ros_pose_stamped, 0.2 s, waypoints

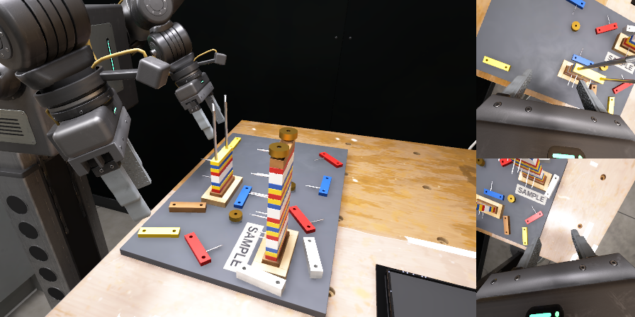R 423 -348 219, 27 13 -95, 44 -90 0, 60. L 410 35 154, 45 2 -89, 4 -100 0, 89. Base. Camera 612 -628 436, -19 86 -48, 98 21 -1
right_pose: {position: {x: 0.4235, y: -0.3476, z: 0.2187}, orientation: {x: -0.963, y: -0.223, z: -0.147, w: 0.034}}
right_gripper: {position: 0.0596}
left_pose: {position: {x: 0.4095, y: 0.0346, z: 0.1541}, orientation: {x: -0.973, y: -0.020, z: -0.230, w: 0.006}}
left_gripper: {position: 0.0888}
base: {forward: 0.0000, left: 0.0000, turn_left: 0.000}

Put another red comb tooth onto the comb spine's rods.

right_pose: {position: {x: 0.4246, y: -0.3476, z: 0.2181}, orientation: {x: -0.963, y: -0.222, z: -0.147, w: 0.033}}
left_pose: {position: {x: 0.4630, y: 0.0843, z: 0.1360}, orientation: {x: -0.970, y: -0.080, z: -0.229, w: 0.020}}
base: {forward: 0.0001, left: 0.0000, turn_left: 0.000}
